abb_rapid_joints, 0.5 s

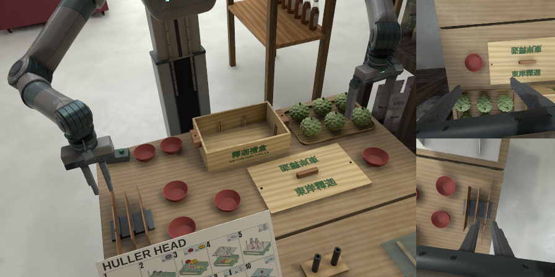R joints 36 50 -37 93 -121 97 -152, 584 -444 932, 0 -1 -100, -6 -100 1, 30. L joints 71 56 -87 85 80 -76 30, 624 440 948, 0 0 -100, 0 -100 0, 128. Torso joints 867. Base. Camera 1349 -341 1692, -72 22 -66, 35 93 -8
T_ROB_R: MoveAbsJ [36.3,50.4,-36.6,92.6,-121.3,97.1,-151.6], vmax, fine, tool0;
T_ROB_R: g_MoveTo 29.6;
T_ROB_L: MoveAbsJ [70.9,55.9,-87.4,85.2,80.2,-75.9,30.3], vmax, fine, tool0;
T_ROB_L: g_MoveTo 128.0;
Set_torso [867.2];
Set_base [0.0,0.0,0.0];

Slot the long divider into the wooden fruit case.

T_ROB_R: MoveAbsJ [32.2,47.1,-39.8,83.2,-125.1,86.3,-156.0], vmax, fine, tool0;
Set_base [0.0,0.1,0.0];
